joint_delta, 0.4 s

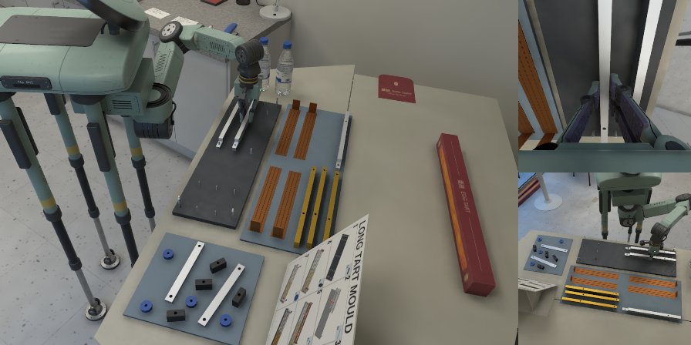R joints -89 107 62 128 59 100 59, 528 106 55, 0 0 -100, -97 26 0, 13. Torso joints 606. Base. Camera 509 -1084 933, 5 72 -69, 100 -1 5

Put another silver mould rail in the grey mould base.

R499493511510511493498487 B500500500
